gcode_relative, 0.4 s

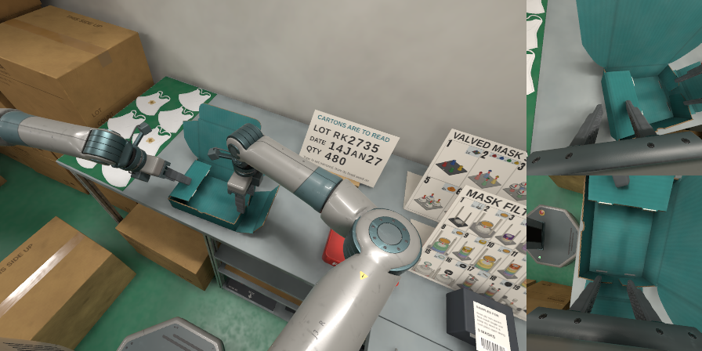R 610 -64 78, 1 0 -100, 100 4 1, 60. L 584 161 82, 44 -27 -86, -2 -96 29, 54. Base. Camera 244 -237 750, 57 19 -80, 41 -91 7

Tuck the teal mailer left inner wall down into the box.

T1 G91 G1 X0.2 Y-0.7 Z-0.2 A0.0 B0.0 C0.0 S61.5
T2 G91 G1 X-4.2 Y-6.6 Z-21.9 A11.7 B-3.9 C2.9 S56.9
